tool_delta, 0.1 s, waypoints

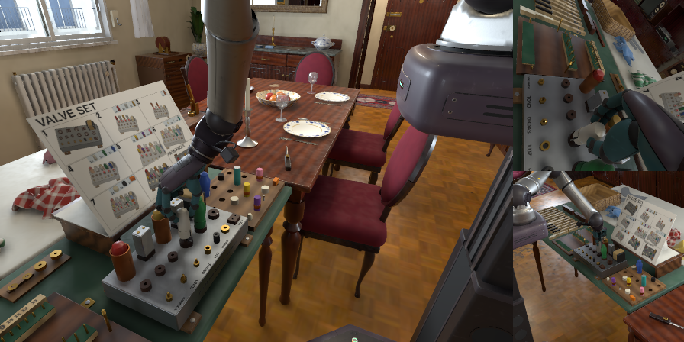R -160 404 522, 0 100 0, -90 0 -44, 22, tips 15 28 124, 24 65 125, 7 66 125, -10 42 59, -21 41 54. Base. Camera 558, 1 49 87, 100 -2 0

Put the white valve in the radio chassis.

R500499508500500501484t501515497i498491498m499491496r500501497l500501499 B500500500
